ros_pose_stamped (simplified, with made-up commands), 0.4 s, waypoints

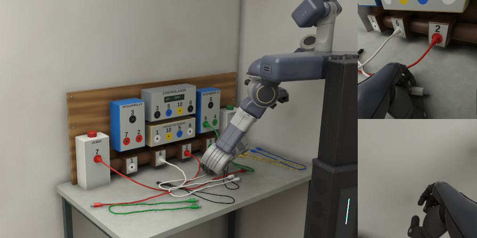R 496 -147 298, 33 -44 -84, 14 -85 50, 13, tips 17 27 106, 17 67 107, 6 43 74, -10 40 66, -21 39 59. L 482 206 3, 47 -20 -86, -40 -92 0, 19, tips 16 -23 107, 17 -71 108, 6 -44 74, -10 -40 71, -22 -40 58. Base. Camera -1238 1054 769, 90 -35 -26, -36 -93 1
right_pose: {position: {x: 0.4961, y: -0.1473, z: 0.2979}, orientation: {x: 0.952, y: 0.109, z: 0.144, w: 0.248}}
right_gripper: {position: 0.0127}
right_thumb: {thumb_x: 0.0173, thumb_y: 0.0275, thumb_z: 0.1065}
right_index: {index_x: 0.0173, index_y: 0.0669, index_z: 0.1074}
right_middle: {middle_x: 0.0059, middle_y: 0.0434, middle_z: 0.0744}
right_ring: {ring_x: -0.0099, ring_y: 0.0403, ring_z: 0.0665}
right_little: {little_x: -0.0214, little_y: 0.0392, little_z: 0.0593}
left_pose: {position: {x: 0.4817, y: 0.2060, z: 0.0026}, orientation: {x: 0.944, y: -0.198, z: 0.257, w: 0.052}}
left_gripper: {position: 0.0192}
left_thumb: {thumb_x: 0.0165, thumb_y: -0.0231, thumb_z: 0.1067}
left_index: {index_x: 0.0167, index_y: -0.0709, index_z: 0.1078}
left_middle: {middle_x: 0.0064, middle_y: -0.0437, middle_z: 0.0737}
left_ring: {ring_x: -0.0099, ring_y: -0.0401, ring_z: 0.0709}
left_little: {little_x: -0.0218, little_y: -0.0398, little_z: 0.0581}
base: {forward: 0.0000, left: 0.0000, turn_left: 0.000}

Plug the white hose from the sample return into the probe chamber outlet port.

right_pose: {position: {x: 0.4968, y: -0.1467, z: 0.2979}, orientation: {x: 0.952, y: 0.108, z: 0.144, w: 0.246}}
right_gripper: {position: 0.0132}
right_thumb: {thumb_x: 0.0176, thumb_y: 0.0264, thumb_z: 0.1060}
right_index: {index_x: 0.0173, index_y: 0.0666, index_z: 0.1073}
right_middle: {middle_x: 0.0059, middle_y: 0.0436, middle_z: 0.0753}
right_ring: {ring_x: -0.0100, ring_y: 0.0402, ring_z: 0.0658}
right_little: {little_x: -0.0211, little_y: 0.0392, little_z: 0.0594}
left_pose: {position: {x: 0.4828, y: 0.2064, z: 0.0134}, orientation: {x: 0.944, y: -0.196, z: 0.259, w: 0.055}}
left_gripper: {position: 0.0688}
left_thumb: {thumb_x: 0.0160, thumb_y: 0.0126, thumb_z: 0.1227}
left_index: {index_x: 0.0147, index_y: -0.1034, index_z: 0.1245}
left_middle: {middle_x: 0.0065, middle_y: -0.0432, middle_z: 0.0733}
left_ring: {ring_x: -0.0099, ring_y: -0.0409, ring_z: 0.0690}
left_little: {little_x: -0.0211, little_y: -0.0392, little_z: 0.0592}
base: {forward: 0.0005, left: 0.0002, turn_left: 0.000}
